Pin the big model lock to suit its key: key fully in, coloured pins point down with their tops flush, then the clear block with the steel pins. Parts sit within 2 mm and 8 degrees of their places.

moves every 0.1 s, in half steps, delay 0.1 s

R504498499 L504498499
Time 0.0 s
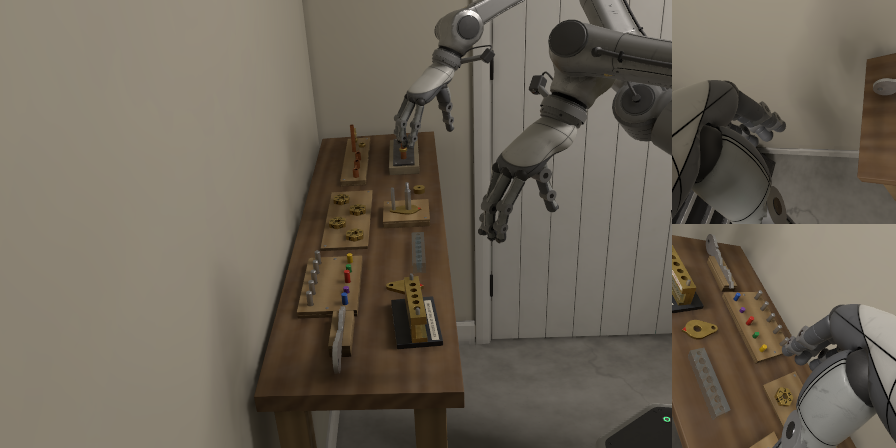C528 R537642614500600500416500446104t509490633i525612635m507613635r489613631e632570668 L557627485500600500584500554104t509510633i525388635m506387635r489387631e644578440

R504492499 L504492499
R502478500e496482499 L504478499e497484503
R502460500e494466499 L504462499e497466503
R504452499e494456501 L504452499e497456503
R506456499e494458501 L504456499e496460501
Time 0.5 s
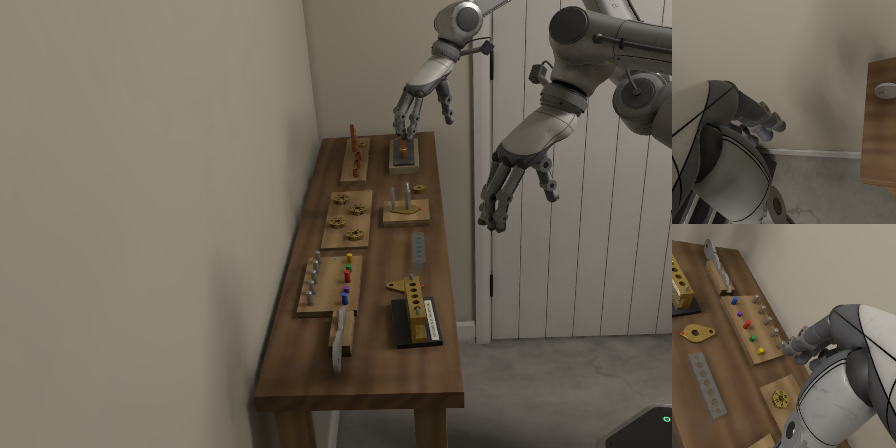C528 R537635614500600500416500446104t509490633i525612635m507613635r489613631e632565667 L557621485500600500584500554104t509510633i525388635m506387635r489387631e644571440

R504466501e492464502 L504468499e496468501
L502486500
R502496500
hold
L504496499
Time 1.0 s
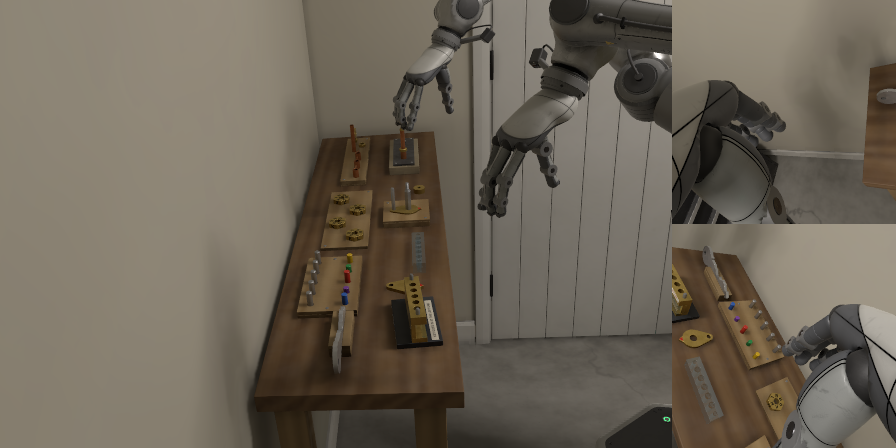C528 R537632614500600500416500446104t509490633i525612635m507613635r489613631e632560668 L557617485500600500584500554104t509510633i525388635m506387635r489387631e644567440

hold
B500500499
B503503492
B508506480
B513511467
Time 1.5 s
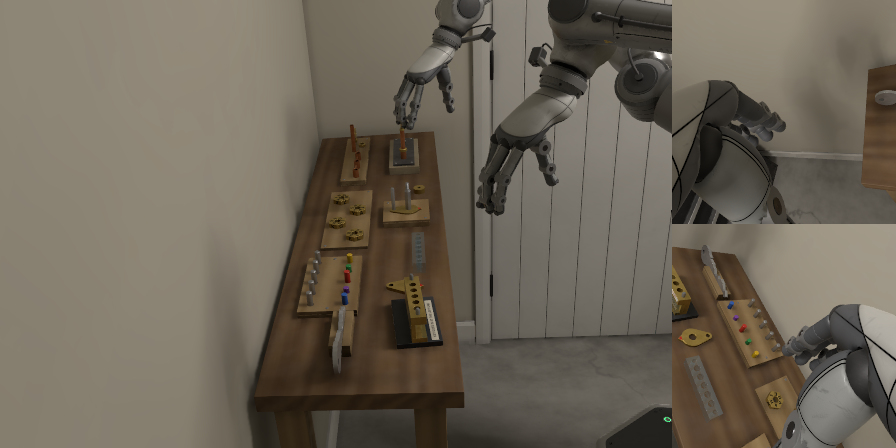C528 R538631616500600500415500447104t509490633i525612635m507613635r489613631e633560668 L556616487500600500585500553104t509510633i525388635m506387635r489387631e643567440

B518515455
B523518443
B527520433
B529522427
B531524423
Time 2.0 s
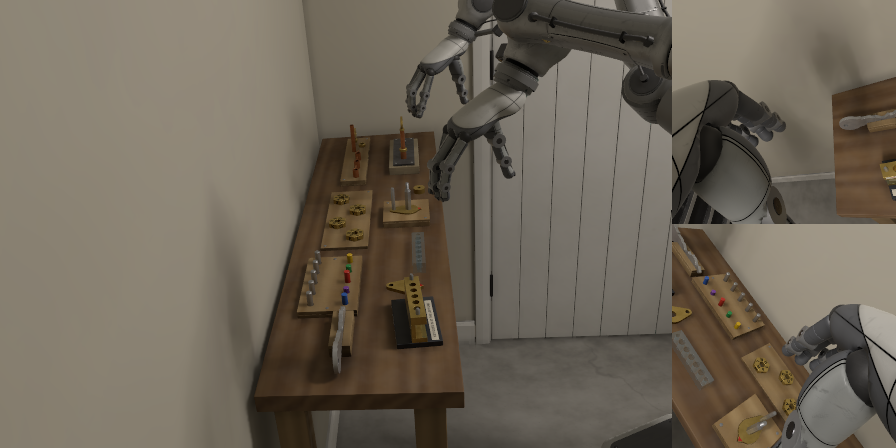C528 R547631631500600500407500464104t509490633i525612635m507613635r489613631e648560665 L540617501500600500593500536104t509510633i525388635m506387635r489387631e619567439

B532524421
B532524421
B530523424
B528521430
B525519437
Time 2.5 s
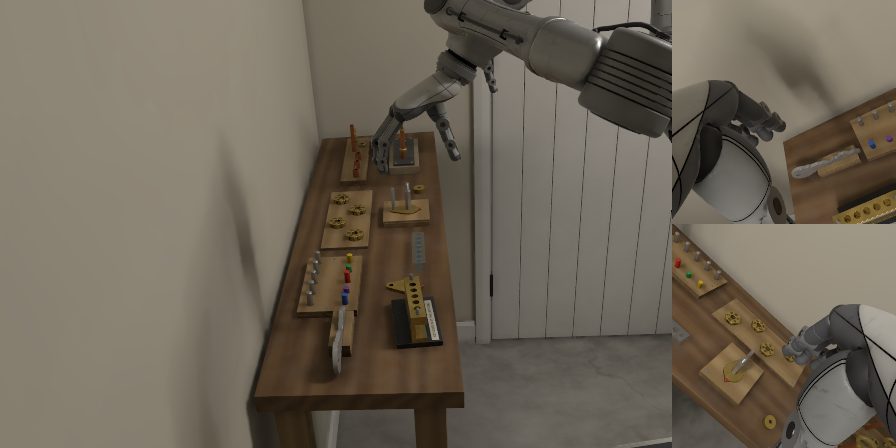C528 R565631650500600500400500492104t509490633i525612635m507613635r489613631e672560655 L522617527500600500600500508104t509510633i525388635m506387635r489387631e581567446

B521516447
B516513459
B510509473
B505505486
hold
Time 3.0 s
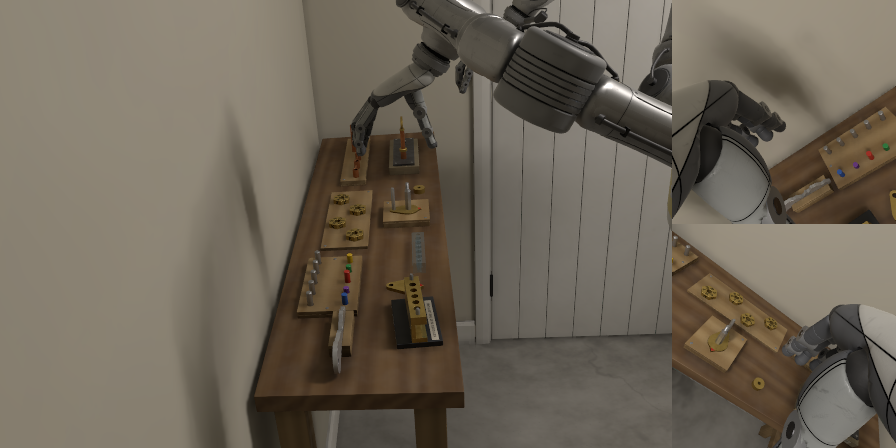C528 R577631659500600499400500507104t509490633i525612635m507613635r489613631e685560645 L516617544500600500600500493104t509510633i525388635m506387635r489387631e559567456

hold
hold
hold
hold
hold
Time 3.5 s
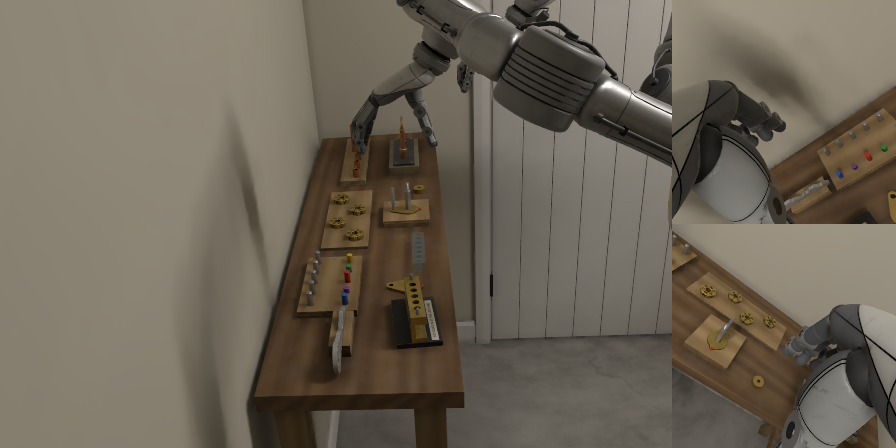C528 R578631659500600500400500507104t509490633i525612635m507613635r489613631e685560645 L516617544500600500600500493104t509510633i525388635m506387635r489387631e559567456

hold
hold
hold
Li498500500m499510500r500504501
Li495500500m499537491r499525499
Li493500500m499558467r499561478
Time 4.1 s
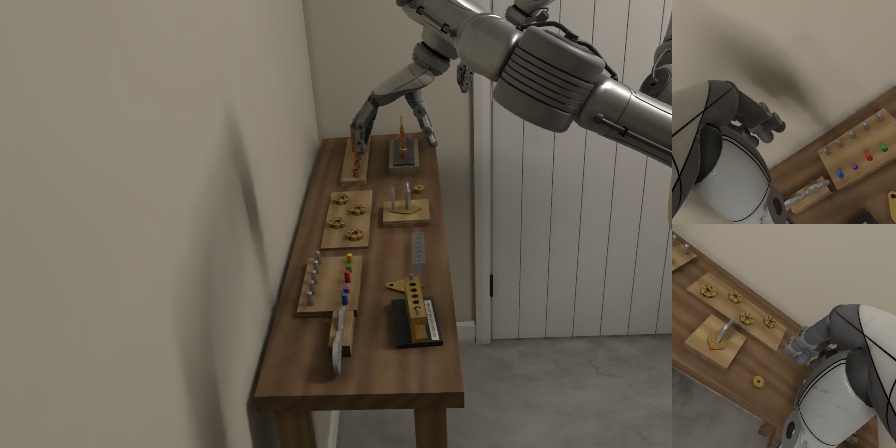C528 R578631659500600500400500507104t509490633i525612635m507613635r489613631e685560645 L516617544500600500600500493103t509510633i524387635m506395635r489390632e559567456

Li494500500m501549451r500562450
Lm501525461r502536445
Lm501506483r502509465
Lm500502493
Lm500501495r500500496
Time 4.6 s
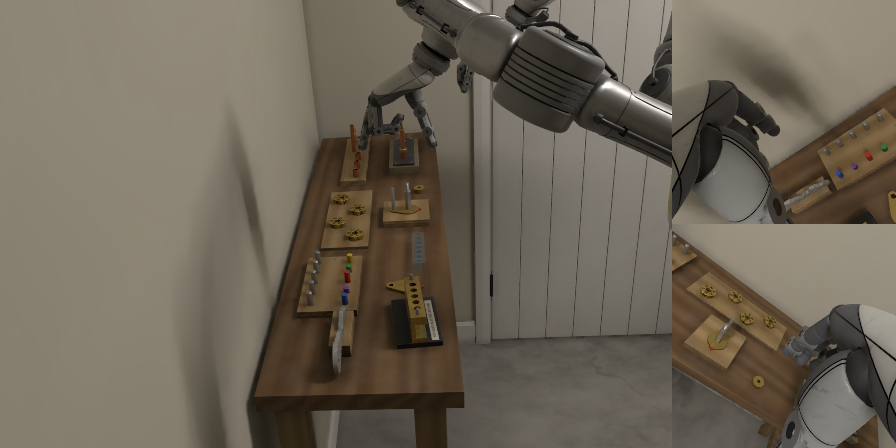C528 R578631659500600500400500507104t509490633i525612635m507613635r489613631e685560645 L516617544500600500600500493074t509510633i517388634m506452586r489457574e559567456

hold
hold
Ri498500500m499491500r500498500 Lm500500499
Ri496500500m498468493r499474500
Ri493500500m499444471r499442481
Ri494500499m501450453r500438454
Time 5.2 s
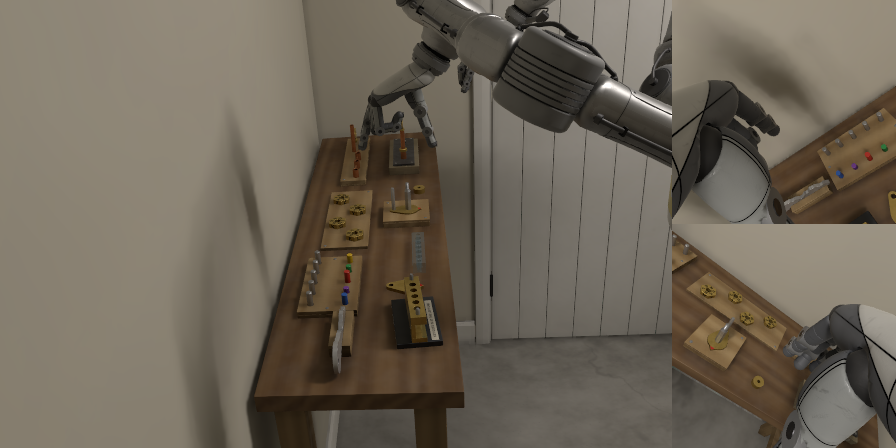C528 R578631659500600500400500507100t509490633i523612635m505599634r488605632e685560645 L516617544500600500600500493073t509510633i517388634m506453580r489456572e559567456

Rm503471456r501463447
Ri498502499r502488465
Rm500498490r501498487
Rr501500493
Rm500500499
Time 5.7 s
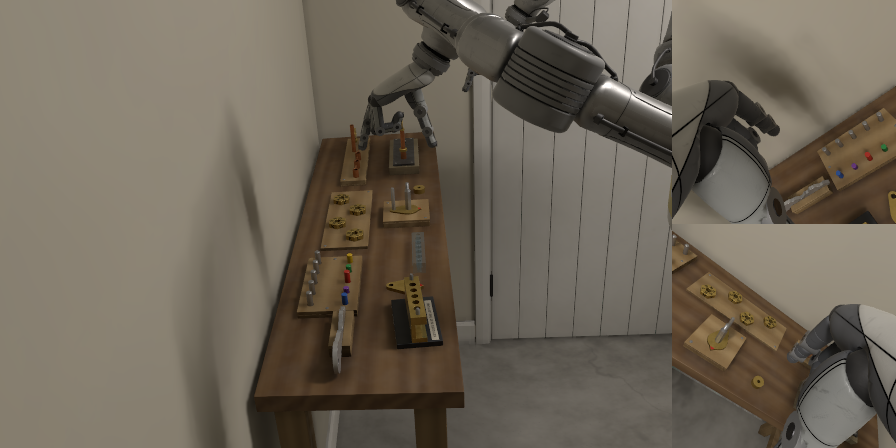C528 R578631659500600500400500507072t509490633i516609635m507547582r489543576e685560645 L516617544500600500600500493073t509510633i517388634m506453580r489456572e559567456

hold
hold
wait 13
R501500496502496500500
R501504496506490499500
R499506494508484498500
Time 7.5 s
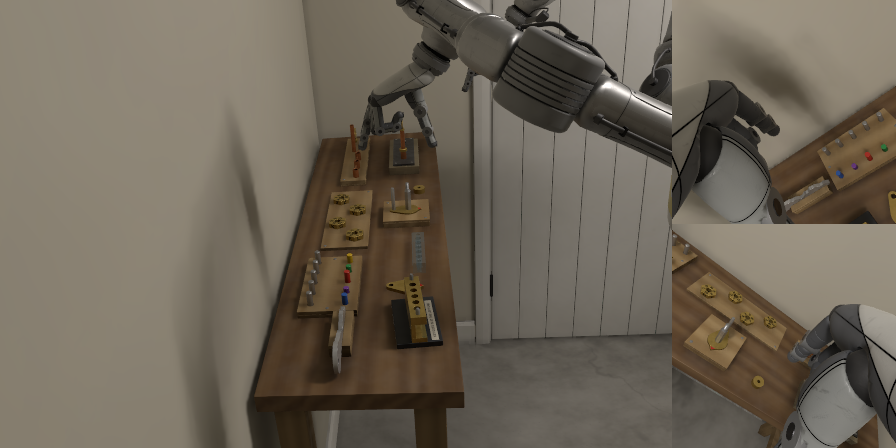C528 R578632659500600500400500505073t509490633i516610635m507547580r490544572e685560646 L516617544500600500600500493073t509510633i517388634m506453580r489456572e559567456

R498510492510478498500
R498514490514472497500
R496516489518466498500
R493518487522460497500
R491520488524452497500e477520525
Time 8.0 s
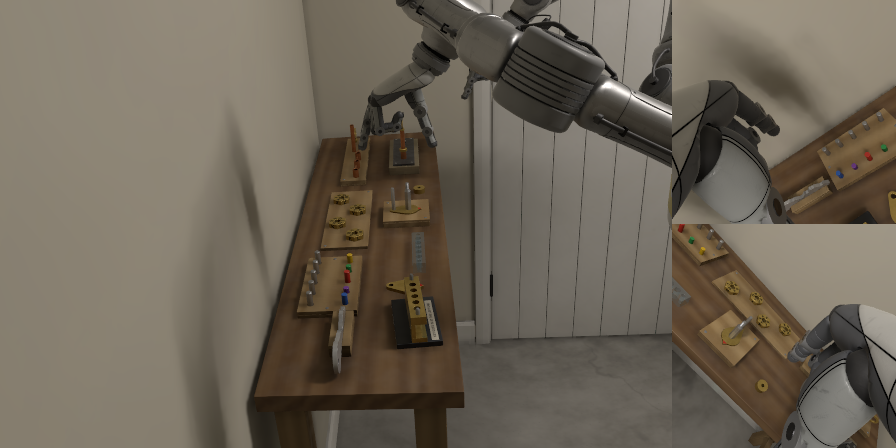C528 R576635658501599511401503485073t509490633i516610635m507547580r490544572e684563649 L516617544500600500600500493073t509510633i517388634m506453580r489456572e559567456

R487522486526446498500e473522528
R485524485528442498500
R480524484531436500500
R477524480535430501500
R473524479537424502500
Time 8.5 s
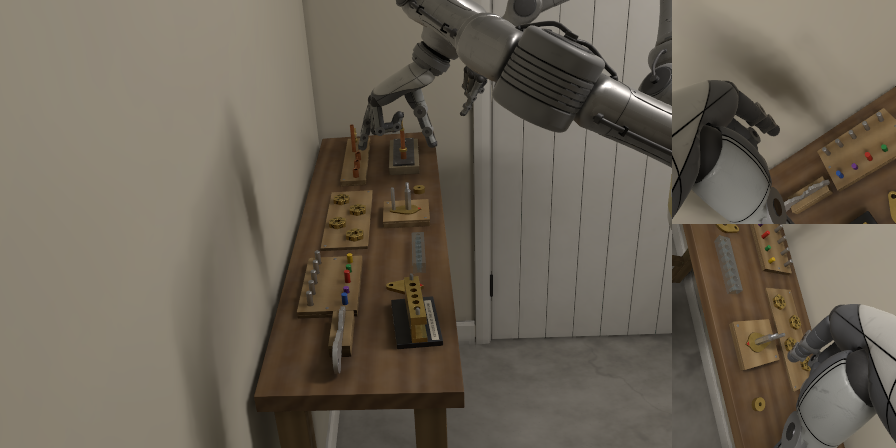C528 R571642656489593536424515437073t509490633i516610635m507547580r490544572e676571657 L516617544500600500600500493073t509510633i517388634m506453580r489456572e559567456

R468524474540420504500
R461522471541414508500
R456518466541410510500
R453516463543408511500
R450514456546404515500
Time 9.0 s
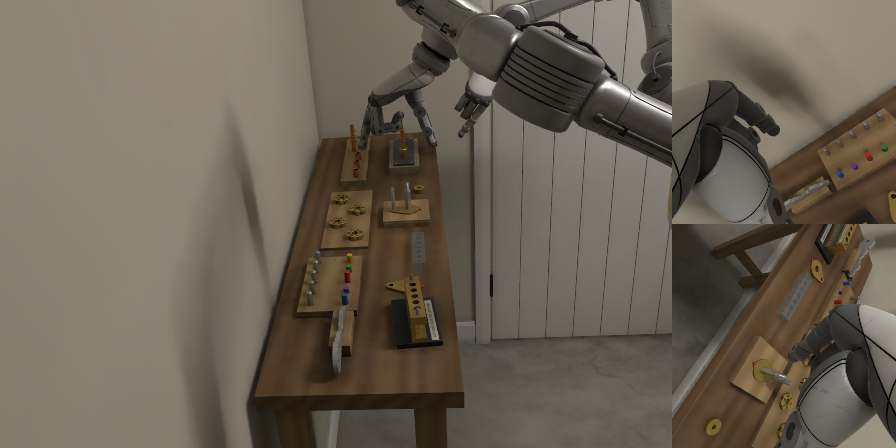C528 R561647650456577545477539411073t509490633i516610635m507547580r490544572e668579664 L516617544500600500600500493073t509510633i517388634m506453580r489456572e559567456

R446512446546402517500
R444508438547400519500
R445506432547396521500
R447504425550394522500
R452502418550394524500
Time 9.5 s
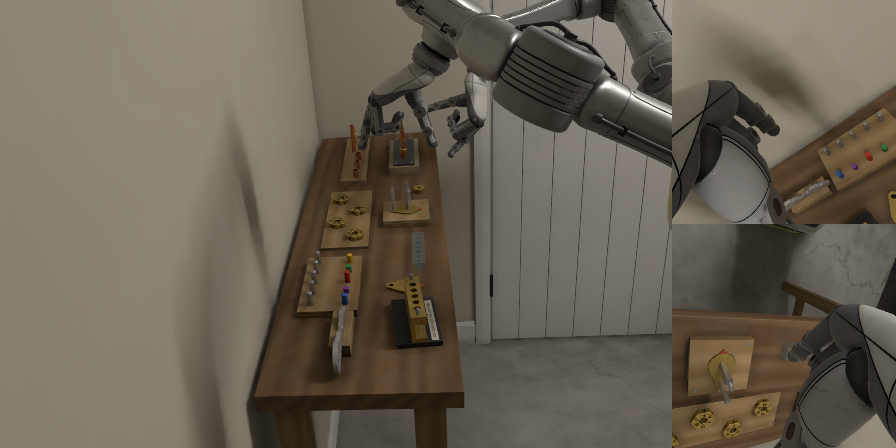C528 R543649633414551507542577451073t509490633i516610635m507547580r490544572e650592671 L516617544500600500600500493073t509510633i517388634m506453580r489456572e559567456

R455500412549394526500e426540506
R460500408549394526500
R467498405549394528500
R473500403549396528500
R480500404549398530500
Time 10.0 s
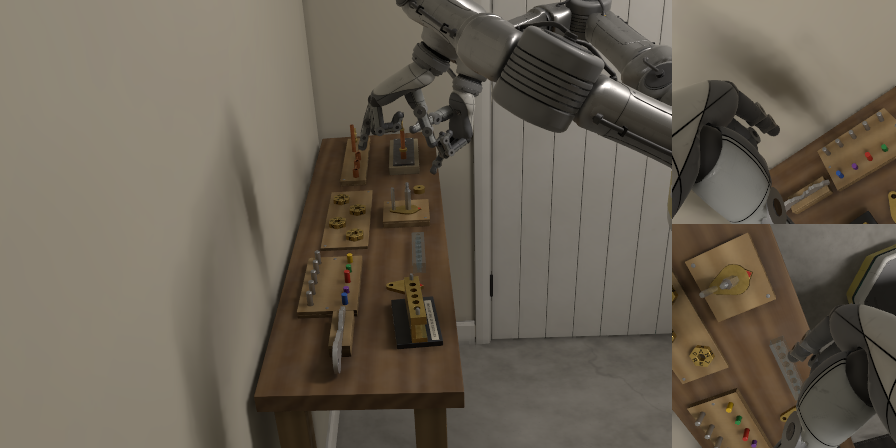C528 R533650610423541451535591523073t509490633i516610635m507547580r490544572e635600671 L516617544500600500600500493073t509510633i517388634m506453580r489456572e559567456

R484500407549400530500
R491500410549402530500
R494500415547404531500
R497500421546408531500
R501500426545412529500
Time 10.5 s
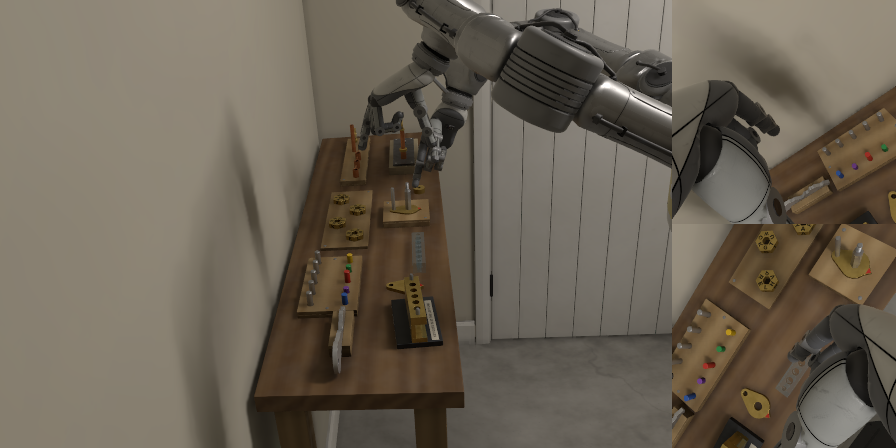C528 R531651586471557423468570564073t509490633i516610635m507547580r490544572e616608668 L516617544500600500600500493073t509510633i517388634m506453580r489456572e559567456

R502502432545416529500
R501502438545420527500
R500500445542426526500e442518469
R500498451540430526500e446516467
R501498455538436525500e453516471
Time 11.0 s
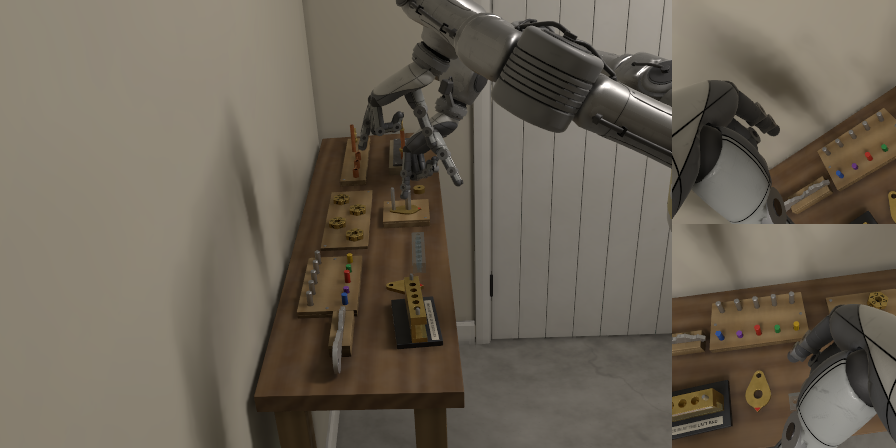C528 R531653570506582444414533539073t509490633i516610635m507547580r490544572e600611660 L516617544500600500600500493073t509510633i517388634m506453580r489456572e559567456

R499498459536440523500e454510467
R498496464533446522500e458508468
R497496468531452520500e463510471
R498494472528458517500e468510476
R499494476524462515500e472504475
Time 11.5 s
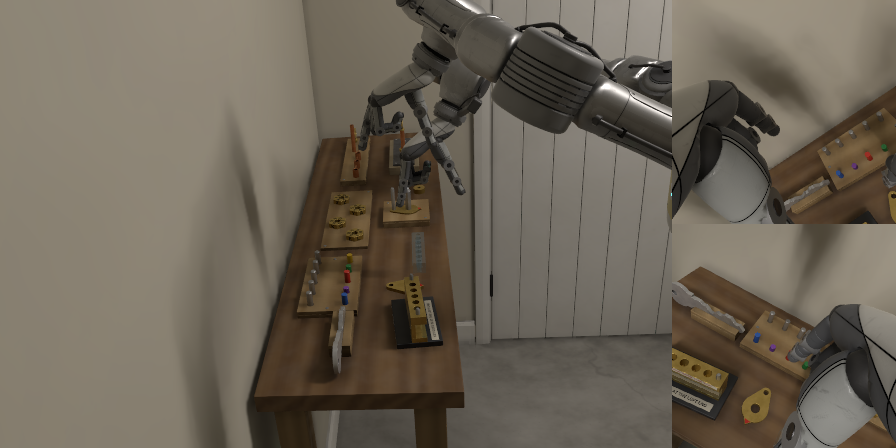C528 R531653562509597477400508495073t509490633i516610635m507547580r490544572e589613653 L516617544500600500600500493073t509510633i517388634m506453580r489456572e559567456

R497494478521468514500e477502480
R498496482517474511500e479504480
R499496484514480509500e482506483
R499496488509486506500e487506488
R500496492507490505500e492504493
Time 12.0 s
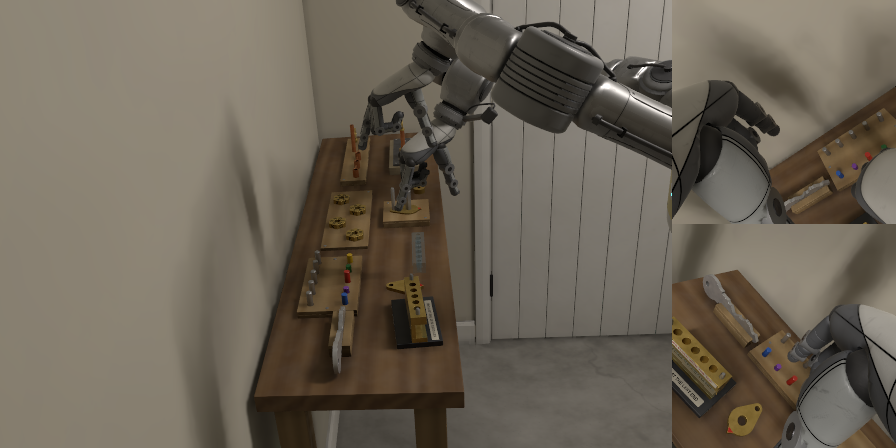C528 R529652558502600497405501469073t509490633i516610635m507547580r490544572e584614648 L516616544500600500600500493073t509510633i517388634m506453580r489456572e559567456

Re495504495
R503498497
hold
hold
hold
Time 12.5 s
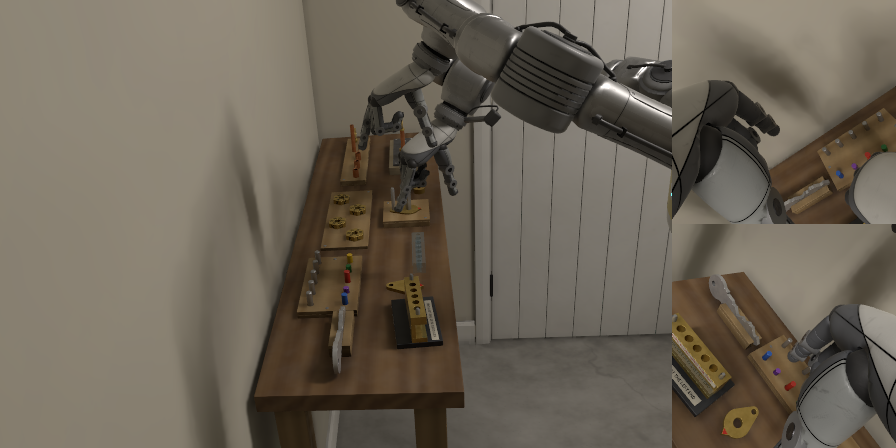C528 R529652557500600500406500465073t509490633i516610635m507547580r490544572e583614647 L516617544500600500600500493073t509510633i517388634m506453580r489456572e559567456

hold
hold
R503496495
R505496495
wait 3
R502498498
hold
Rt500503501i500499500 Lt500497501i499505501
R502504498t501506501i500496501 L498504492t501494501i500509501
R502512498t501509501i500494500 L492512483t502491501i500511501
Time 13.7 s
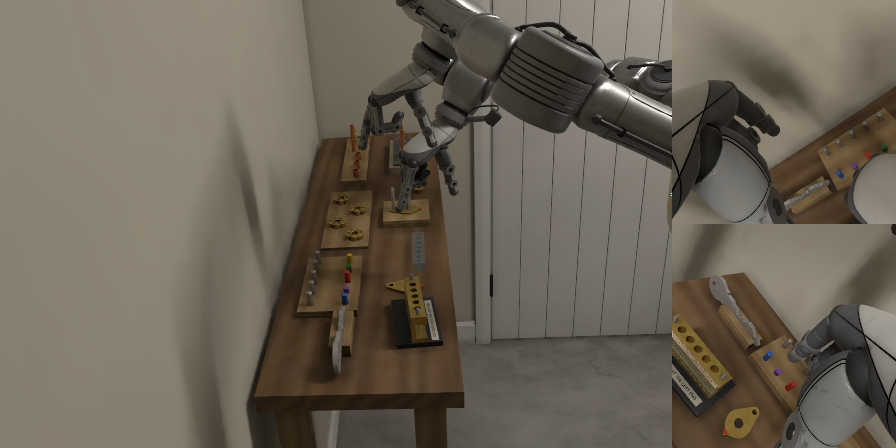C528 R529652557500600500406500465071t509490633i516608635m507547580r490544572e583614647 L516617544500600500600500493072t509510633i516389634m506453580r489456572e559567456

R502522498t502510500i500494499 L483530469t502490500i500511500
R502530498t502509500i500494499 L472546455t502491500i500510500
R502530498t502509499i500494499 L461558443t502491500i500510500
R503520497t502509500i500492500 L458564437t502491500i500510500
R503508497t502510500i500490500 L457566433t502490500i500511500
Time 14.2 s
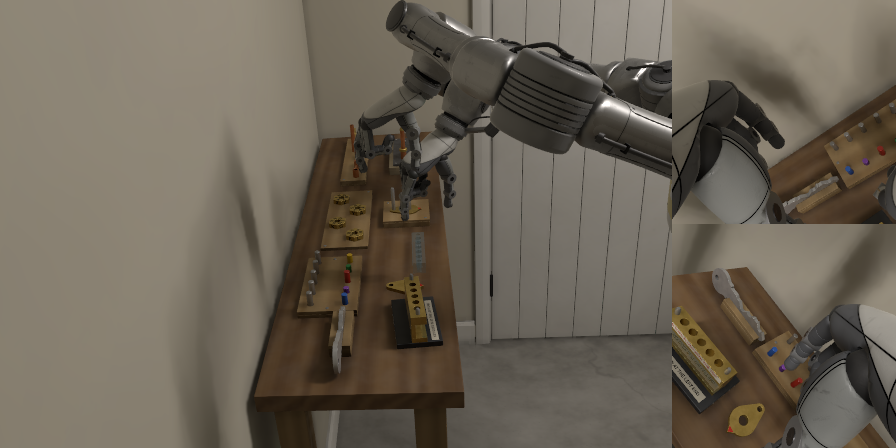C528 R529658557500600500406500465051t511505634i516597636m507547580r490544572e583617647 L510626536500600500600500493049t511495634i516407635m506453580r489456572e557572449

R502502498t502510500i500490500 L458568435t502490500i500511500
Rt502510500i500489500 L458568435t502491500i500511500
Rt502509500i500489500 L457568433t502492500i500511500
Rt501507500i500489500 L457568433t501493500i500505500
Rt501507500i500489500 L455568434t501492500i499505500
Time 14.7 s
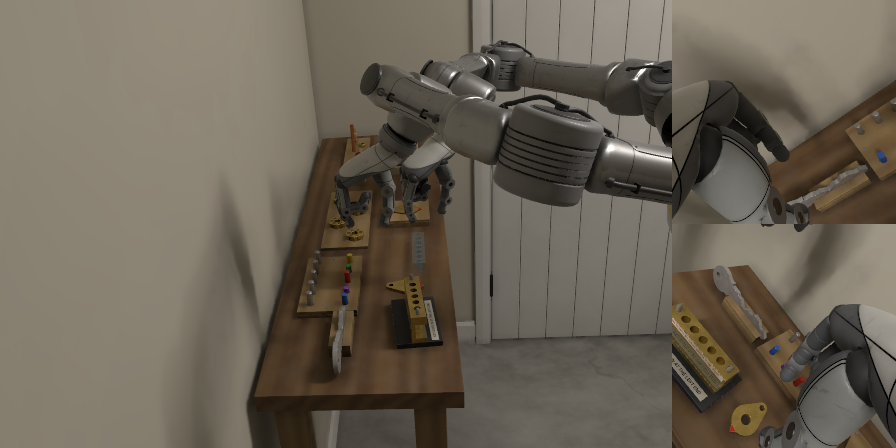C528 R529660557500600500406500465027t514521634i516581636m507547580r490544572e583618647 L498644520500600500600500493025t514480634i517424636m506453580r489456572e555584436

Rt501508500i500494500 L458572437t502491500i500503500
Rt501509501i500494500 L461574441t500495499i501509498m500500499r500500499
Rt500504499i501492498m500500499r500500499 L467580450t500501500i500501500m500499500r501500500
Rt500499500i500498500m500499500r499500500 L473582459t500499500i499499500
Rt500501500 L484578473t500494499i500504499
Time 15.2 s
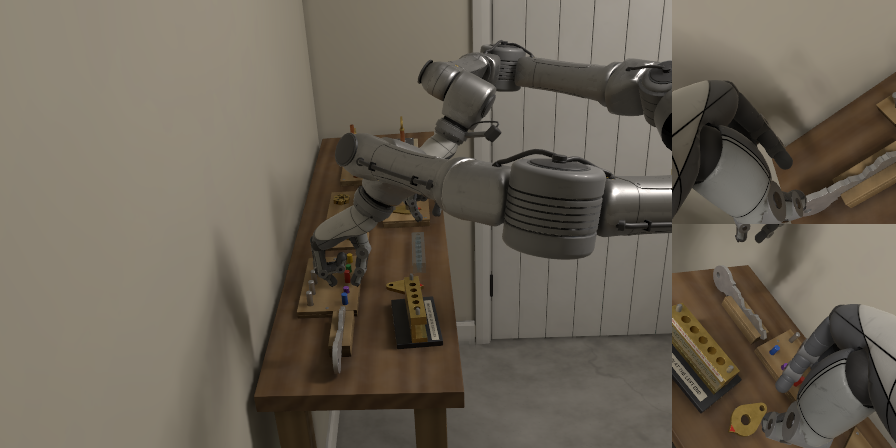C528 R529660557500600500406500465010t515532634i517568635m507547580r490544571e583618647 L487663504500600500600499493013t515471634i517432635m507453579r489456571e554596427

Rt500507499i500495499m500500499r500500499 L492568483t501482496i502517495m500500497r499500497
Rt500500501i499500500m500501500r501500500 L499548494t500500501i500499500m500500501r499500500
Rt499500500 L502528500t499505501m500500501
Rm500500501r500500501 L502512500
Li499496501
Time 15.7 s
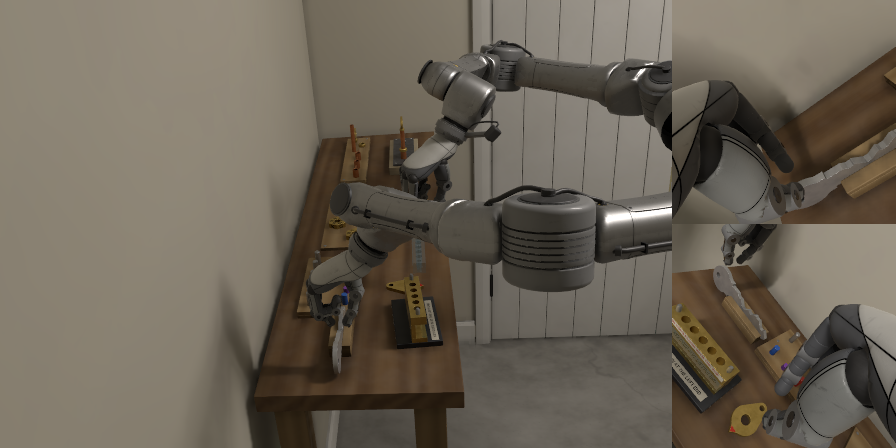C528 R529660557500600500406500465008t516533634i517566635m507547580r490544571e583618647 L484679500500600500600500493007t516466634i517434634m507453580r489456571e553604426

Ri500501500
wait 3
L504498499
R502498502 L506496499
hold
hold
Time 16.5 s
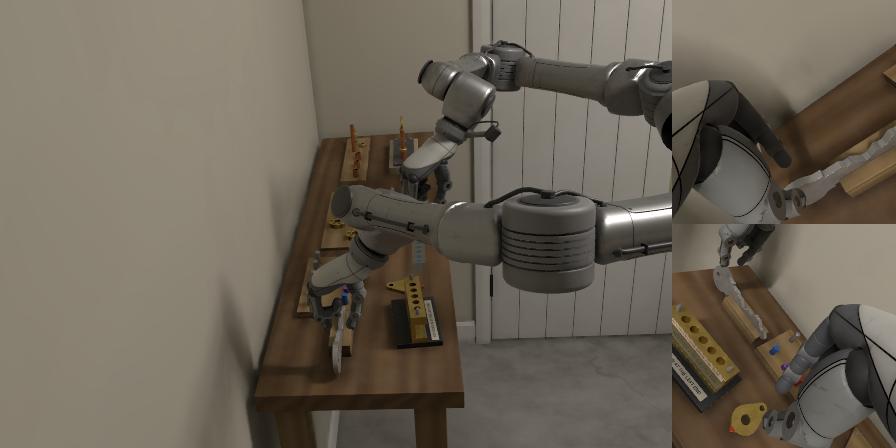C528 R529660557500600500406500465009t516533634i517568635m507547581r489544572e583618647 L484680500500600500600500493012t515469634i516430635m507453580r489456571e553604426

hold
L497506503
L491516504
L491534506
L493550506
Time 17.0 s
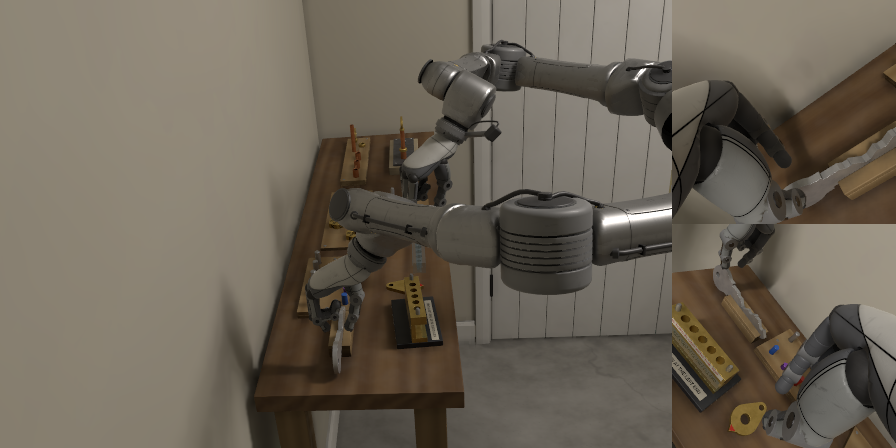C528 R529659557500600500406500465009t516533634i517568635m507547581r489544572e583618648 L483682501500600500600500493012t515469634i516430635m507453580r489456571e553605427

L496554501
L500546500e493524514
L504534499
L504520499
L503510497
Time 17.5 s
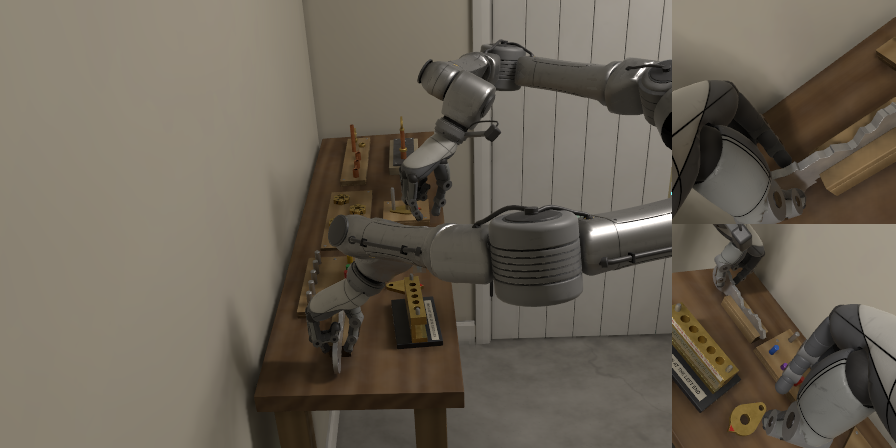C528 R529659557500600500406500465009t516533634i517568635m507547581r489544572e583618648 L482694501500600500600500493012t515469634i516430635m507453580r489456571e551611430

hold
L502498500
hold
Lt500499500i500501500
Lt500496500i500504500
Li500504500
Lt500497500i500505500
Lt500497500i500505500
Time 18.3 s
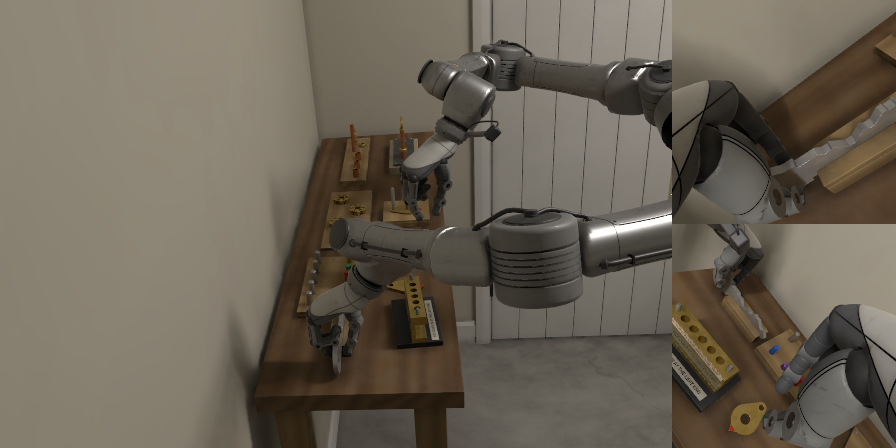C528 R529659557500600500406500465009t516533634i517568635m507547581r489544572e583618648 L482694501500600500600500493008t516467634i516433635m507453580r489456571e551612430

Li500505500
Lt501497500i501505500
Lt501497500i501505500
Li501505500
Lt501497501i500501500
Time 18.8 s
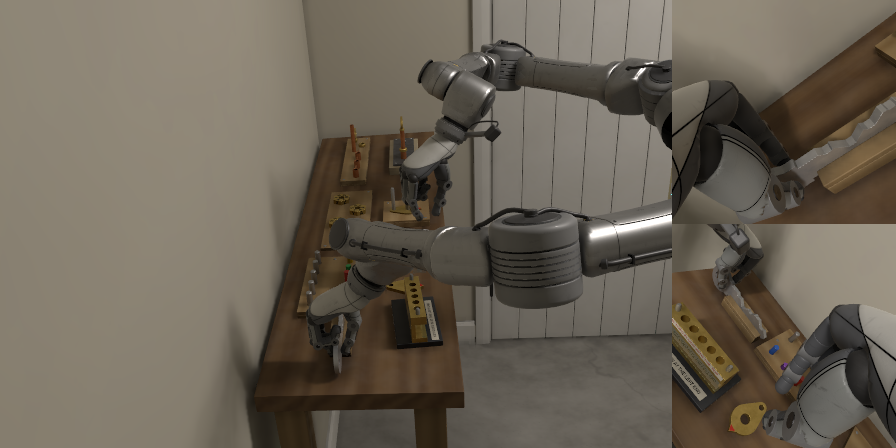C528 R529659557500600500406500465009t516533634i517568635m507547581r489544572e583618648 L482694501500600500600500493000t516463634i518440636m507453580r489456571e551612430

Lt500496499i501507498
Lt501484494i503519492m500500497r500500497
Lt503473488i506530485
Lt503471486i506532483m500500496r500500497
Lt503470486m500500497r500500497
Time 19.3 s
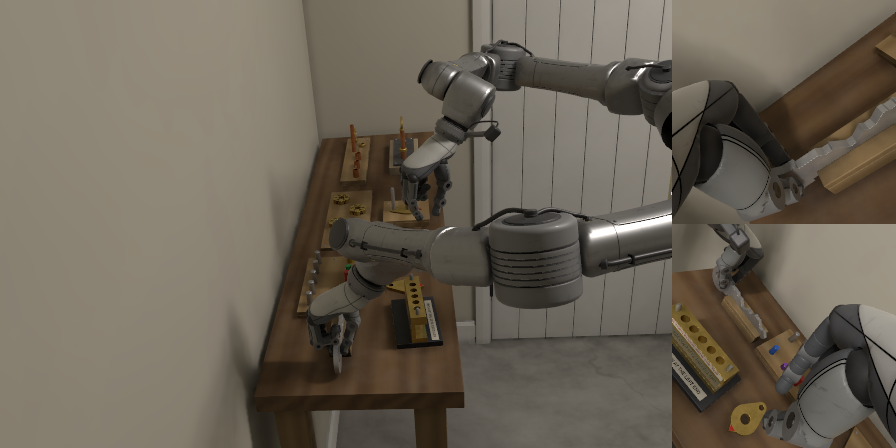C528 R529660557500600500406500465009t516533634i517568635m507547581r489544572e583618648 L482694501500600500600500493000t517460634i518442636m507452578r489456569e551612430

R504498499 L504490499t503471487m500500497r500500497
L504480499t503471487i506532483m500500497r500500497
L503464497t503471487m500500497r500499497
L510456490t503471487m500500497r500499497
L527466466502500502500t503471487m500500497r500499497
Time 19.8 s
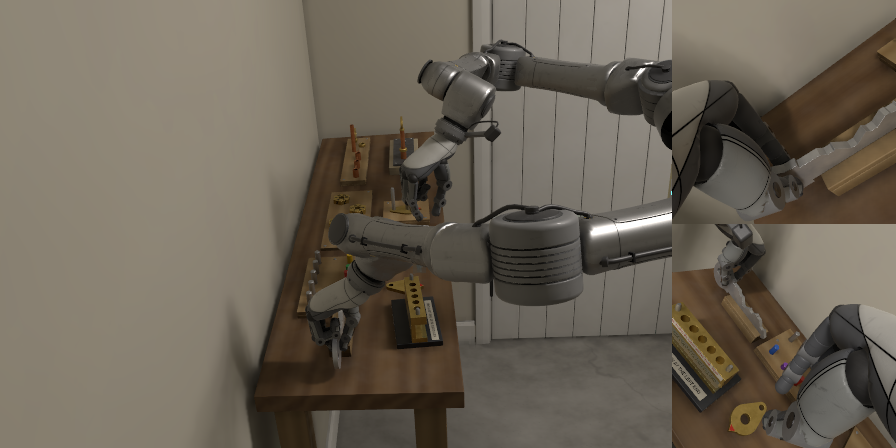C528 R529660557500600500406500465009t516533634i517568635m507547581r489544572e583618648 L482691501500600500600500493000t517460633i518442636m507452573r489456564e551610429

L542482440502498502500t503471487m500500497r500499497
L553498421504496501500t503471487m500500497
R501498496 L556504417504494501500t503471487m500499498r500499499
R501500485 L558508416504492501500t503471487r500499499
R498502470 L559508420504492501500t503471487
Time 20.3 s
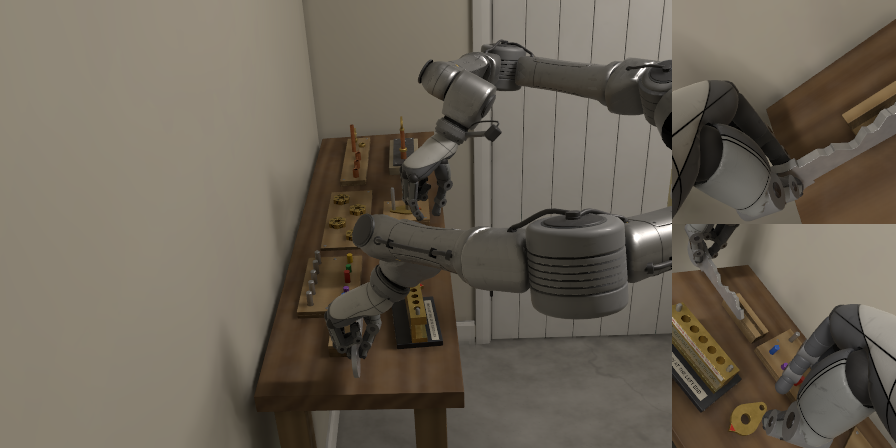C528 R529659557500600500406500465009t516533634i517568635m507547581r489544572e582618647 L493688484498600503600502496000t517460634i518442636m507452568r489454560e562605409

R494506442500502500500 L564510425504494501500t503471487
R490510414500504500500 L569512432504494501500t503471487
R488512396500504502500 L573512458504494501500t503471487
R487512392500504502500 L574512484504494499500t503471487
R488510404500504502500 L564510505t503471487
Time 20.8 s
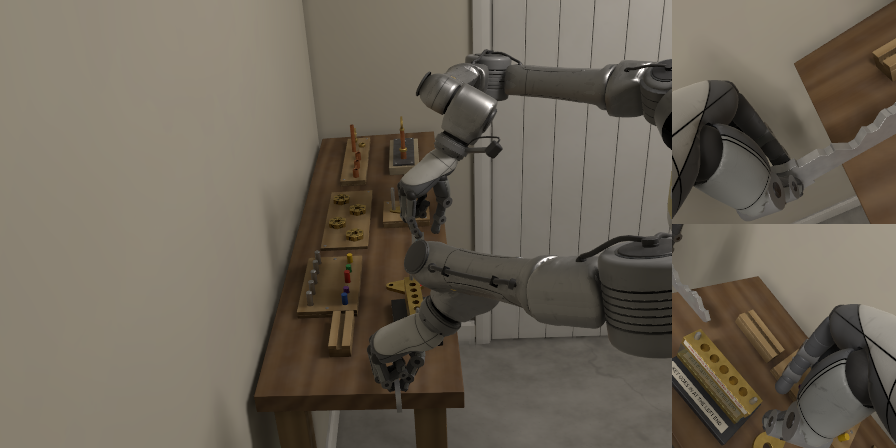C528 R526662537500600500406500467009t516533634i517568635m507547581r489544572e568620629 L510691469495600507600504502000t517460634i518442636m507451568r489454560e574605394

R490506422 L552508512t503471487
R495504448498502500500 L535504513t503471487
R500502469 L522500510t503471487
R501500487 L511498506t503471487
Lt503471487
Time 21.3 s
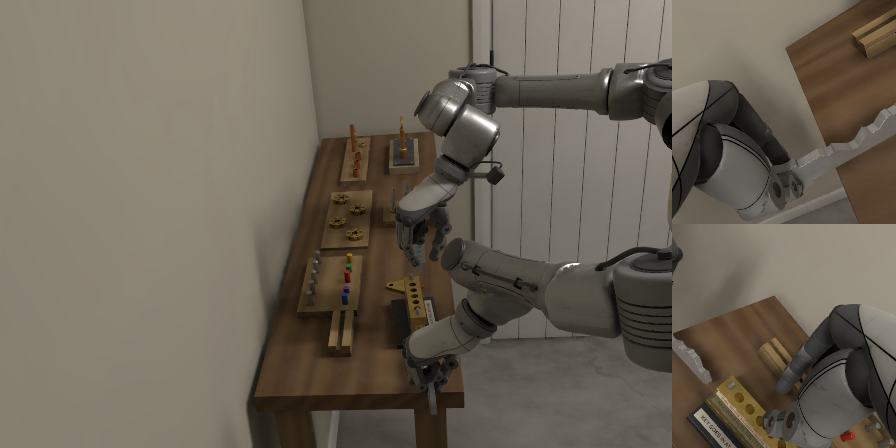C528 R524664522501600500405501469009t516533634i517568635m507547581r489544572e562620617 L520693470496600507600504503000t517460634i518442636m507451568r489454560e575606393

L502498502t503471487
Lt503471487
Lt503471487
Lt503471487
R503498503 Lt503471487
R503498505 L503498503t502471487
Lt502471487
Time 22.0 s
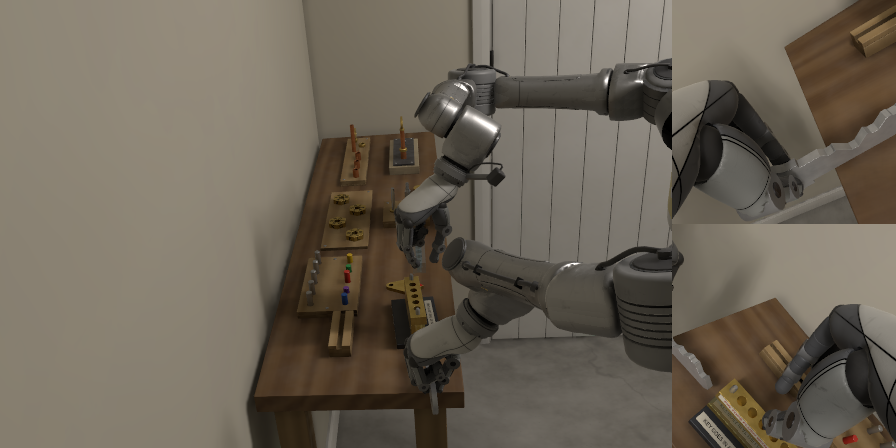C528 R524664521500600500405500469009t516533634i517568635m507547581r489544572e561620616 L520693470496600507600503503000t517460634i518442636m507451568r489454560e575606393

Lt502471487
Lt502471487
Lt502471487
L499496504t502471487
L496496511498500500500t502471487e486496513
L496498519t502471487
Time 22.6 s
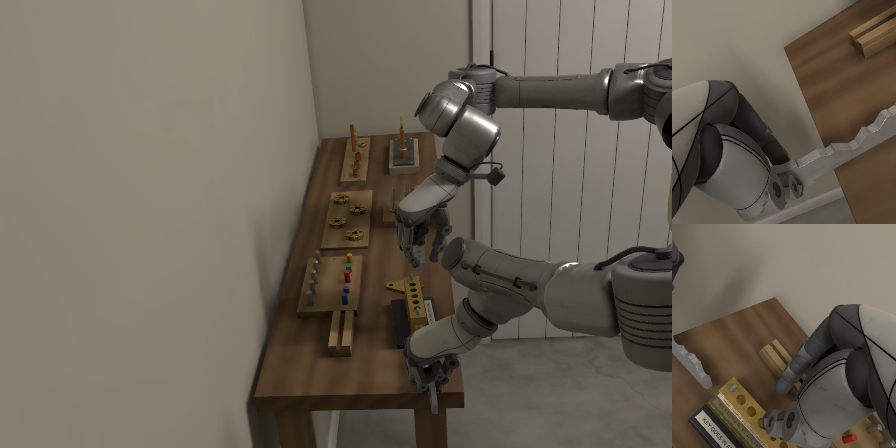C528 R524664522500600500405500469009t516533634i517568635m507547581r489544572e562620616 L520693471496600507600504503000t517460634i518442636m507451568r489454560e575606393

L499498525t502471487
L502500530499500504500t502471487
L503498534500500510500t502471487
L504500540500500510500t502471487
R502498502 L503498544500500508500t502471487
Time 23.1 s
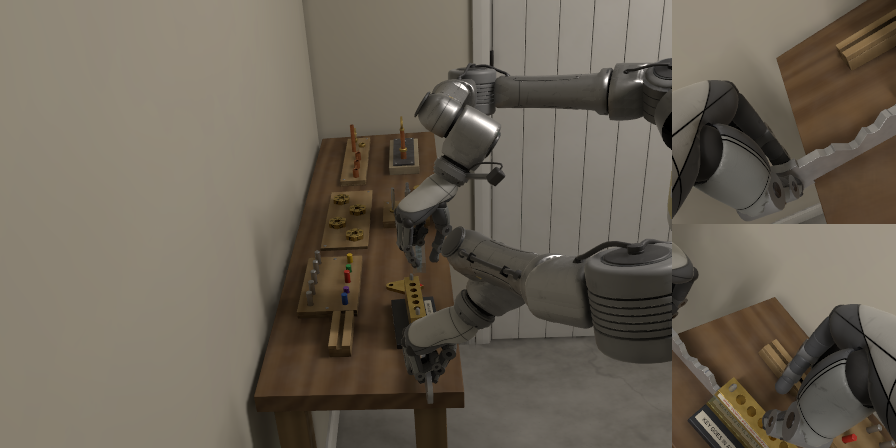C528 R524664522500600500405500469009t516533634i517568635m507547581r489544572e562620616 L519693478492599506600508503000t517460634i518442636m507451568r489454560e570607398

L502498540t502471487
L502498528t502471487
L501498516t502471487
Lt502471487
Lt502471487
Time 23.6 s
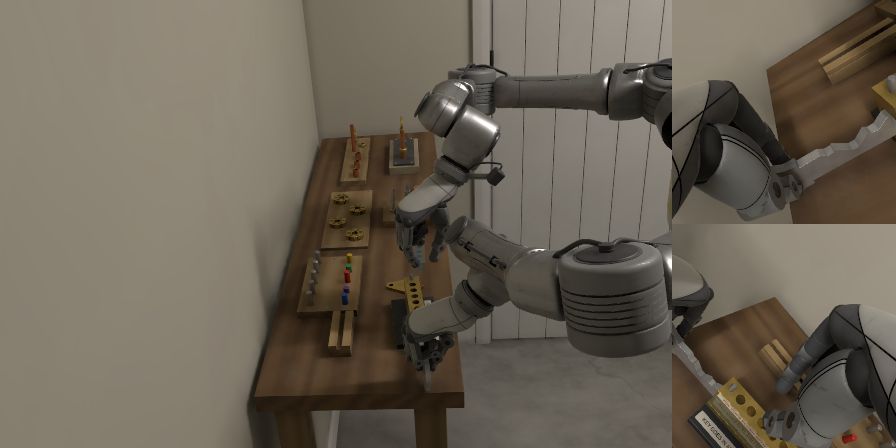C528 R524664522500600500405500469009t516533634i517568635m507547581r489544572e561620616 L519693485490599506599510503000t517460634i518442636m507451568r489454560e564610404

Lt502471487
Lt502471487
R499500506 L503496505t502471487
R493502516500502500500 L504496511t502471487
R485508534500504500500 L503496526498498500500t502471487
R473516555500508500500 L502498540t502471487
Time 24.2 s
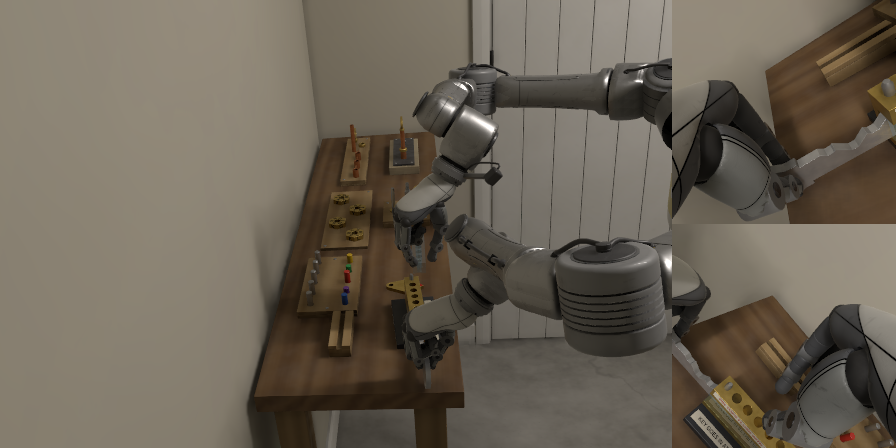C528 R523664524500600500405500469009t516533634i517568635m507547581r489544572e562620617 L519693486490599506599510503000t517460634i518442636m507451568r489454560e564610405

R461522574500512500500e525524548 L501498553t502471487
R454524583500514502500 L500498557t502471487
R453526588500516502500 L501498553t502471487
R454526590500518500500 L502498549t502471487
R451526588500518500500 L502496540502500500500t502471487
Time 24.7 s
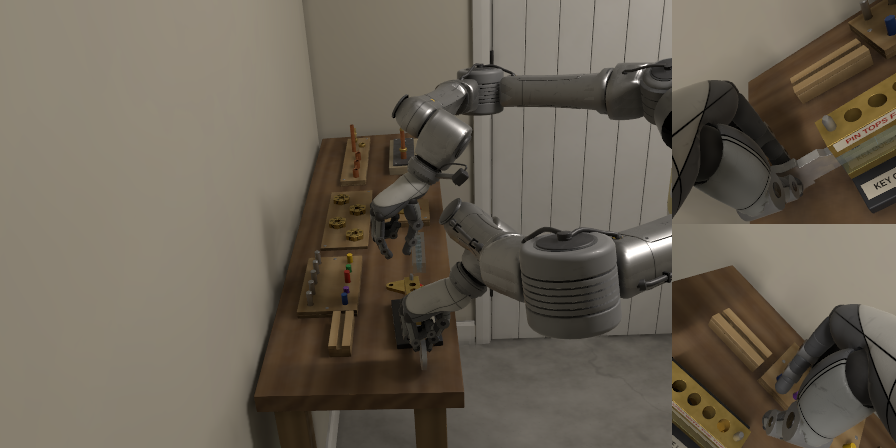C528 R511671543500600500402500481009t516533634i517568635m507547581r489544572e568624629 L519693499490599505599510504000t517460634i518442636m507451568r489454560e557612416

R451526588500518500500 L500496531501500496500t502471487
R451526588500518502500 L500496520501500494500t502471487
R451526588500518502500 L501498516t502471487
R453526586500518502500 L500498510502502498500t502471487
R453526586500516502500 Lt502471487
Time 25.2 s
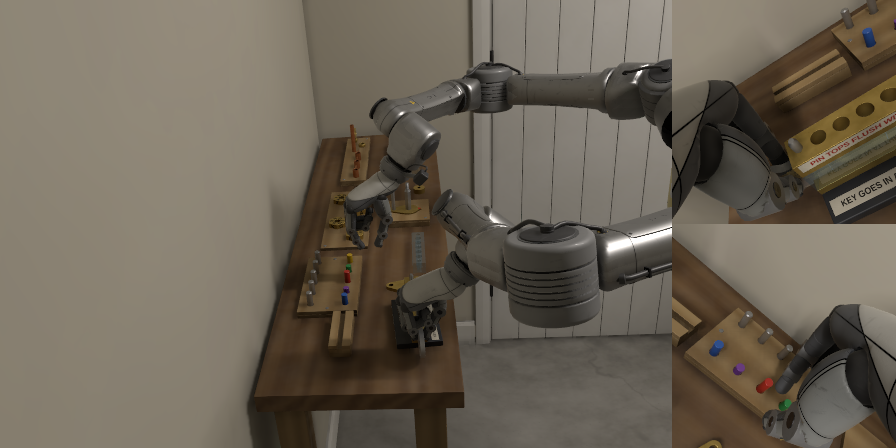C528 R498678566500600499400500497009t516533634i517568635m507547581r489544572e575627638 L519693506493600505600507504000t517460634i518442636m507451568r489454560e553613422

R457522579502514502500 Lt502471487
R463518567500512500500 L503498503t502471487
R476514548500508500500 Lt502471487
R484508530 Lt502471487
R493502516 Lt502471487
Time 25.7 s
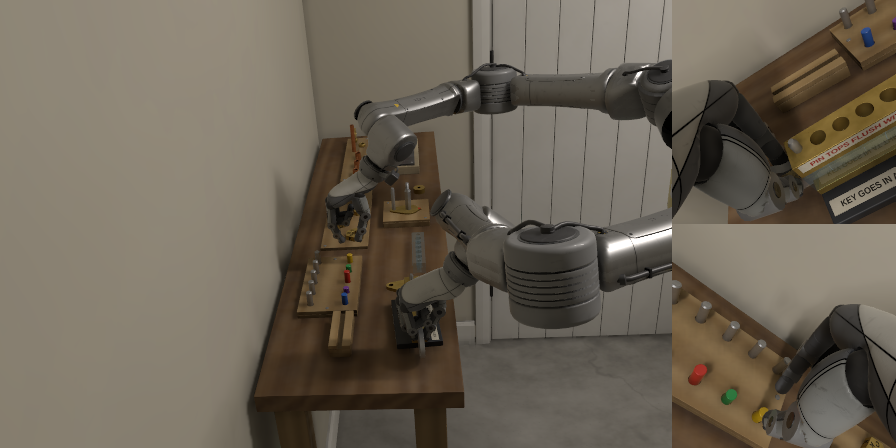C528 R488684584501600500400501507009t516533634i517568635m507547581r489544572e578629642 L519693506494600505600506503000t517460634i518442636m507451568r489454560e554613422

Lt502471487
R502498502 Lt502471487
Lt502471487
Lt502471487
Lt502471487
Lt502471487
R502498498 Lt502471487
Lt502471487
Lt502471487
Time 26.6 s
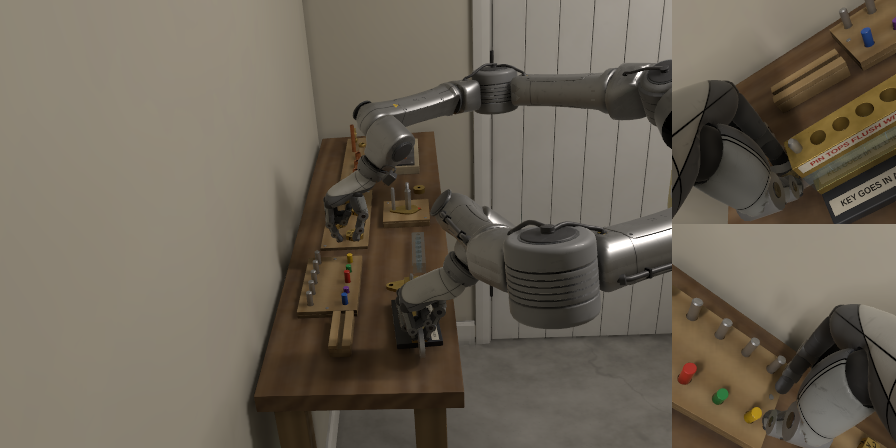C528 R488684584500600500400500507009t516533634i517568635m507547581r489544572e579629642 L519693506494600505600506503000t517460634i518442636m507451568r489454560e554613422

Lt502471487
Lt502471487
R502500502 L503498503500500500500t501478491i505525488
R504512501 Lt500492498i501509497
R504526501 Lt500501500i500499500
R504538499
R502542500e498532492
